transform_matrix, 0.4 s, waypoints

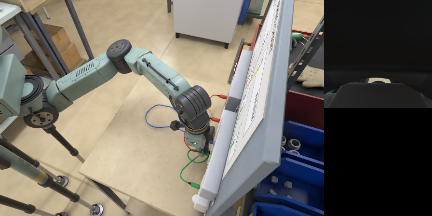R 746 -296 75, 17 -12 -98, -59 -80 0, 11. Base. Camera 569 -545 716, 12 58 -81, 96 -26 -4
matrix: 0.787 -0.595 0.166 0.746 -0.582 -0.804 -0.120 -0.296 0.204 -0.002 -0.979 0.075; gripper: 0.011
base: 0.000 0.000 0.000

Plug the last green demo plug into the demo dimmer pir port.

matrix: 0.788 -0.588 0.183 0.756 -0.572 -0.809 -0.136 -0.303 0.228 0.002 -0.974 0.074; gripper: 0.000
